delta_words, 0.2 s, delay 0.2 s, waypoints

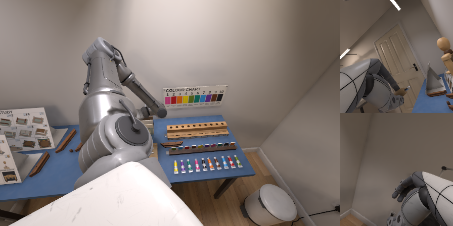R 562 470 45, 26 85 45, 89 -40 23, 42, tips 14 21 134, 26 79 135, 7 80 135, -11 44 71. L -285 510 472, -71 68 -17, 57 70 44, 3, tips 16 -38 134, 17 -65 136, 7 -49 68, -11 -47 60. Base. Head 57 42. Camera 802, 0 67 74, 100 0 0

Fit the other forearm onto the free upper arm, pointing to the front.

R right 1 tipaway 0 open 1t500501499i501501500m500500500r499500499 L left 81 down 25 away 22 tipnear 8 cw 15 tipleft 9 close 3t501484494i502517493m500501500r500501500 B500500500
